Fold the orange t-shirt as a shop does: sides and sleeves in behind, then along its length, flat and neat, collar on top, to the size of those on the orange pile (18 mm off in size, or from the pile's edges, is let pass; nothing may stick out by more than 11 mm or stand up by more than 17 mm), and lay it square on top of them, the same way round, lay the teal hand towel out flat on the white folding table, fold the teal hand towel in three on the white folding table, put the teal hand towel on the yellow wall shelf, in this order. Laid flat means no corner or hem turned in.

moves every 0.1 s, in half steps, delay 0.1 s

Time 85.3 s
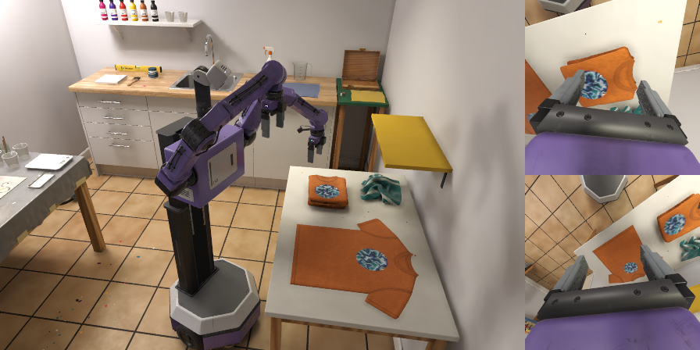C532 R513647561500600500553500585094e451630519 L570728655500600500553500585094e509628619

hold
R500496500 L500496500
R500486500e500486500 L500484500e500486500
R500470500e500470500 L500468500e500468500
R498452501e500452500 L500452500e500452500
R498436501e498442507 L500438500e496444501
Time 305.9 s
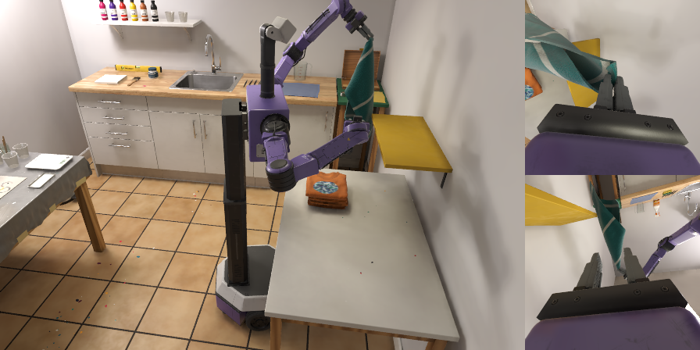C532 R601654599524521595403499524041e519659503 L636593712573564475561423479008e544619749

hold
hold
hold
hold
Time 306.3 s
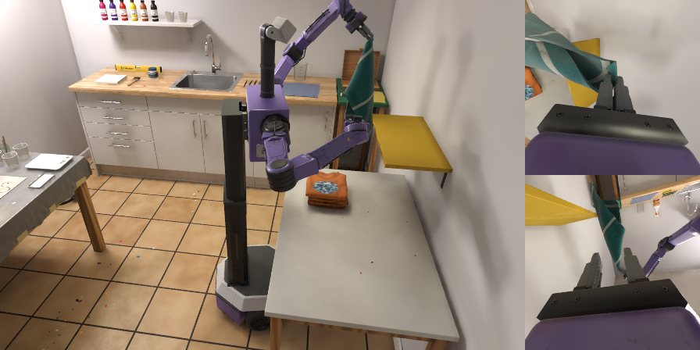C532 R601654599524521595403499524041e519659503 L636593712573564475561423479008e544619749

hold
hold
hold
hold
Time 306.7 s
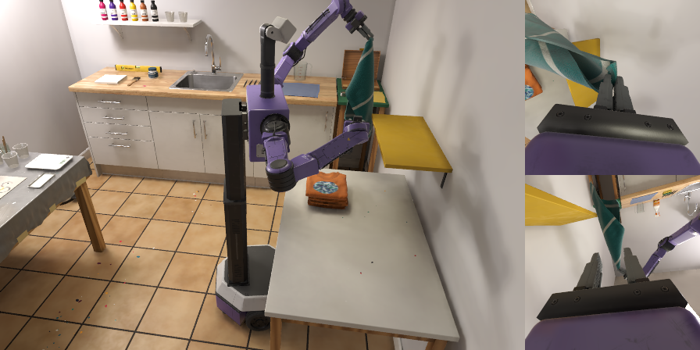C532 R601654599524521595403499524041e519659503 L636593712573564475561423479008e544619749

hold
hold
hold
hold
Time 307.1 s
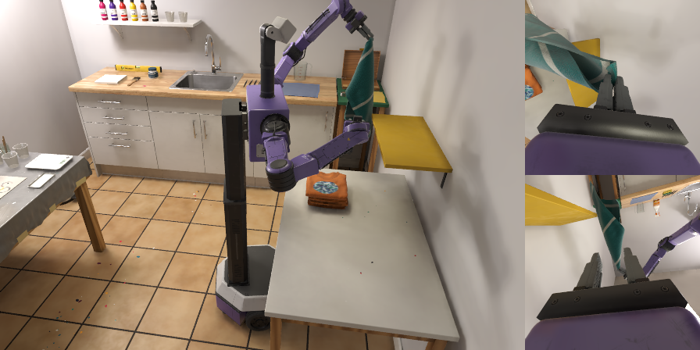C532 R601654599524521595403499524041e519659503 L636593712573564475561423479008e544619749

hold
hold
hold
hold
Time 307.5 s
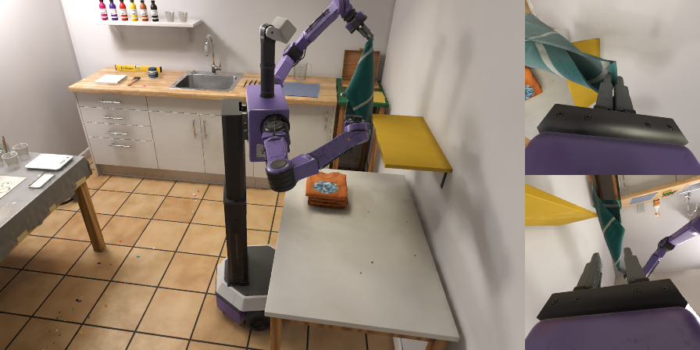C532 R601654599524521595403499524041e519659503 L636593712573564475561423479008e544619749

hold
hold
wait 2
L497498497501498502500
L496500493501496502500
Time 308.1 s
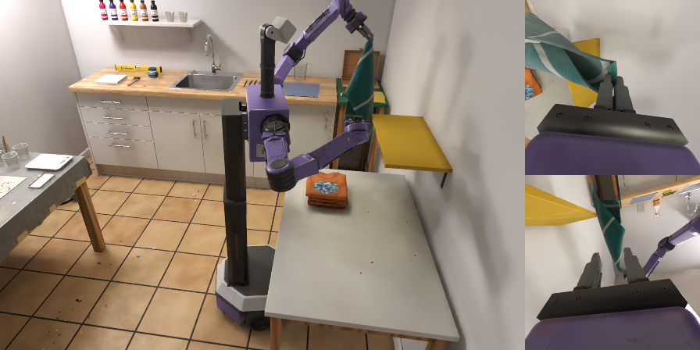C532 R601654599524521595403499524041e519659503 L636593712573564475561423479008e544619749

L493500490502494506500
L489502485501492508500
L483502480502490512500
L479504475501486515500
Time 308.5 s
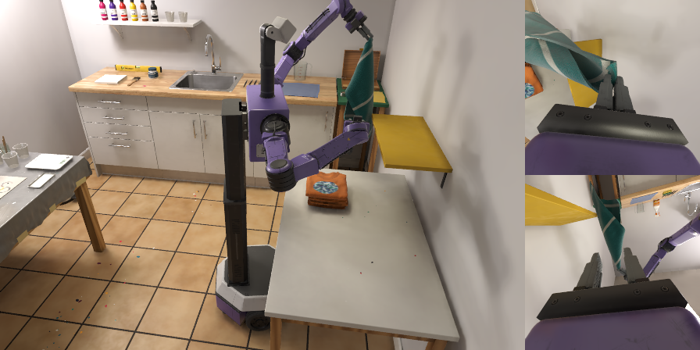C532 R601654599524521595403499524041e519659503 L635593710571567478564425481008e544618748

L473504469502484518500
L472506465500482521500
L469504462500480521500
L468504460501480523500
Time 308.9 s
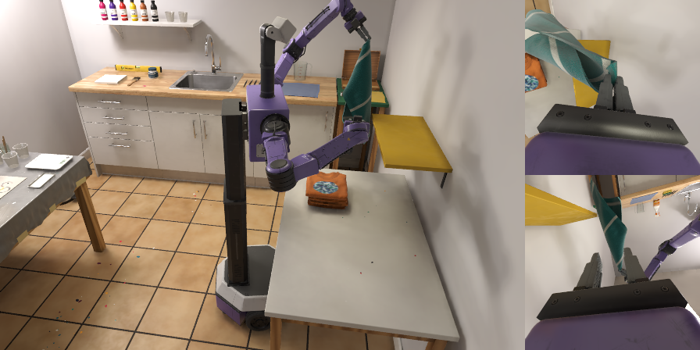C532 R601654599524521595403499524041e519659503 L631594705566574485572432487008e544614744

L466506460503480522500
L467506462503480522500
L467506462501478523500
L466504460501478523500
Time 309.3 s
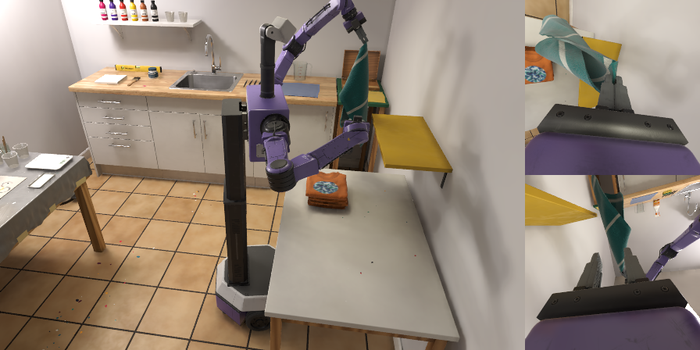C532 R601654599524521595403499524041e519659503 L626595699558581493581442495005e543608739

L466504460501478523500
L466504459501480523490
L466504460501480523500
L466504460501480523500
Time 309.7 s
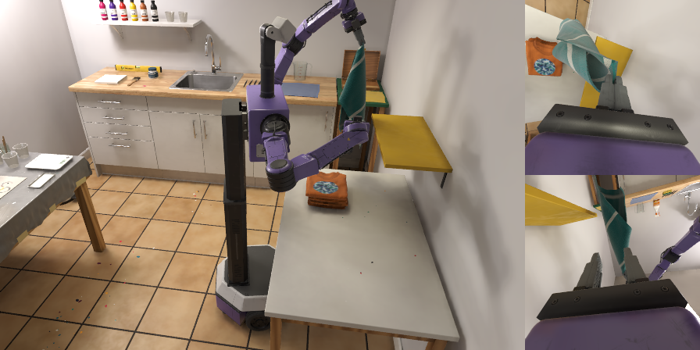C532 R601654599524521595403499524041e519659503 L621596693548588499588453505004e542602731

L469504464501480523500
L472504467500482521500e502480453
L476502472501486516500e502484460
L480502477500488513500
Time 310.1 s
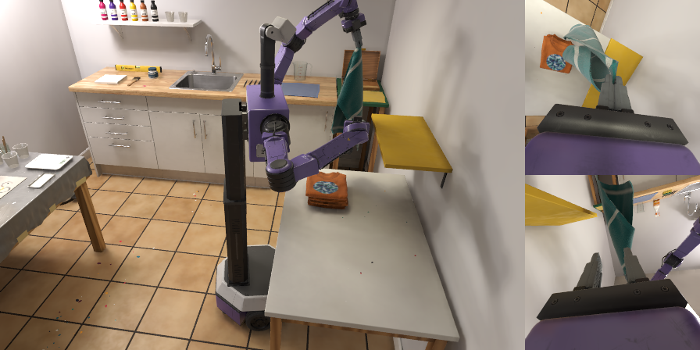C532 R601654599524521595403499524041e519659503 L616596687536593505592463515005e541597723

L486502483501492510500
L490502489500494506500
L494500494499496504500
hold
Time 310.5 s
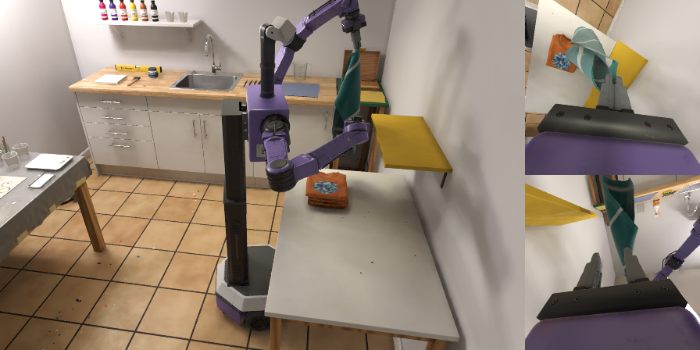C532 R601654599524521595403499524041e519659503 L613597684531595507593468519005e541596718

hold
hold
hold
hold
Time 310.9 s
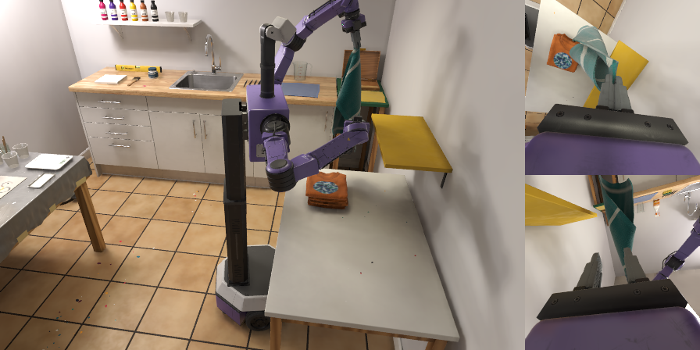C532 R601654599524521595403499524041e519659503 L613597684530595506593469520005e541596717

hold
hold
hold
hold
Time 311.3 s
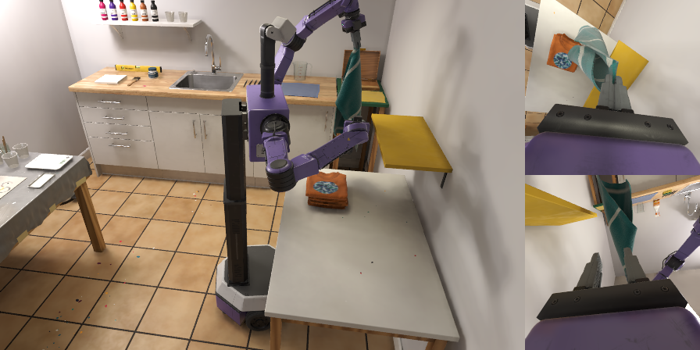C532 R601654599524521595403499524041e519659503 L613597684530595506593469520005e541596717

B500500503
B499500510
B498500519
B498500528
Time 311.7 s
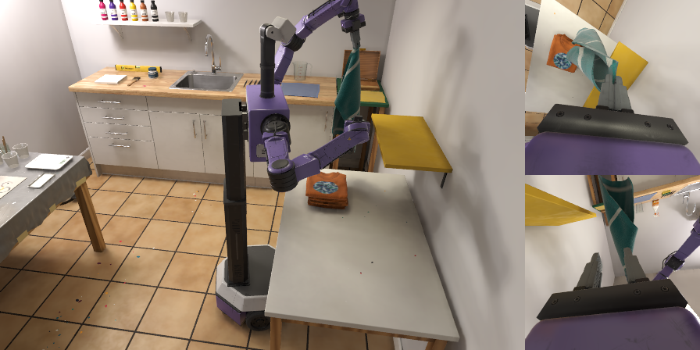C532 R602654601522521595403499523041e520659503 L612597685530595507593469521005e540596718

L497500503 B498500536
R501500504 B497500543
R501500504 L499500504 B496500550
B495500556
